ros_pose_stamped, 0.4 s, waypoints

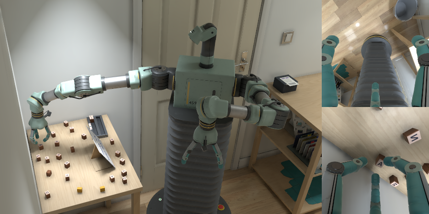R 161 -839 57, 6 -7 -100, 72 69 -1, 37, tips 0 -26 146, 23 13 147, -23 13 147. L 486 21 359, 0 0 -100, 50 -87 0, 142, tips 0 82 147, 71 -41 147, -71 -41 147. Base. Camera 1648 -18 1361, -82 -10 -56, -14 99 4
right_pose: {position: {x: 0.1612, y: -0.8387, z: 0.0572}, orientation: {x: 0.391, y: 0.919, z: -0.020, w: 0.039}}
right_gripper: {position: 0.0370}
right_thumb: {thumb_x: 0.0000, thumb_y: -0.0265, thumb_z: 0.1464}
right_index: {index_x: 0.0231, index_y: 0.0134, index_z: 0.1467}
right_middle: {middle_x: -0.0227, middle_y: 0.0133, middle_z: 0.1468}
left_pose: {position: {x: 0.4865, y: 0.0211, z: 0.3589}, orientation: {x: 0.966, y: 0.259, z: -0.002, w: 0.000}}
left_gripper: {position: 0.1421}
left_thumb: {thumb_x: 0.0000, thumb_y: 0.0820, thumb_z: 0.1466}
left_index: {index_x: 0.0711, index_y: -0.0410, index_z: 0.1465}
left_middle: {middle_x: -0.0711, middle_y: -0.0410, middle_z: 0.1465}
base: {forward: 0.0000, left: 0.0000, turn_left: 0.000}

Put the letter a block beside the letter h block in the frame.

right_pose: {position: {x: 0.1674, y: -0.8377, z: 0.0278}, orientation: {x: 0.376, y: 0.925, z: -0.017, w: 0.040}}
right_gripper: {position: 0.0371}
right_thumb: {thumb_x: 0.0000, thumb_y: -0.0261, thumb_z: 0.1469}
right_index: {index_x: 0.0237, index_y: 0.0137, index_z: 0.1468}
right_middle: {middle_x: -0.0221, middle_y: 0.0134, middle_z: 0.1467}
left_pose: {position: {x: 0.4869, y: 0.0206, z: 0.3585}, orientation: {x: 0.966, y: 0.259, z: -0.002, w: 0.000}}
